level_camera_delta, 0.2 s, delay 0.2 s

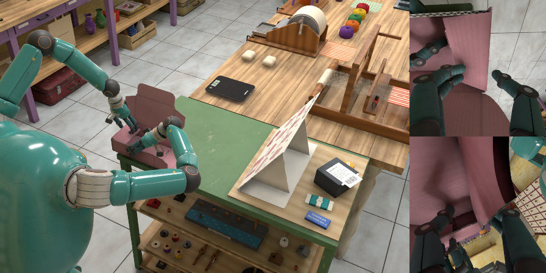R -277 1168 1320, -75 66 8, -41 -36 -84, 41, tips 0 -52 149, 12 4 144, -12 8 145. L -311 1138 1437, 15 97 17, -83 4 55, 49, tips 0 35 145, 12 -29 140, -12 -34 146. Base. Camera 2057, 1 63 77, 100 -2 0

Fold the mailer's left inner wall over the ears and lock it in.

R505516499491501500502t500493499i500496498m500493497 L493506507503499506505t500500500i500489512m500500500 B500500500
